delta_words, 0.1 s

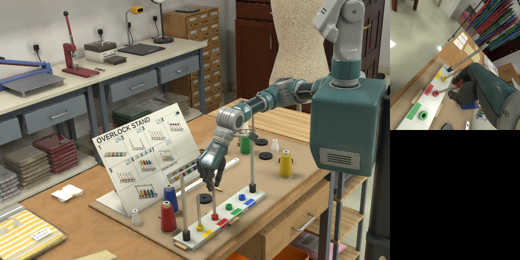R 16 783 1332, -7 100 2, -60 -3 -80, 9, tips 15 30 124, 15 64 126, 7 44 67, -10 41 59, -22 40 54. Base. Camera 941, -2 40 92, 100 6 0

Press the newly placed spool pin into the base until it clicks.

R right 0 open 1t500500500i500501500m500500504r500499505l501500503 B500500500
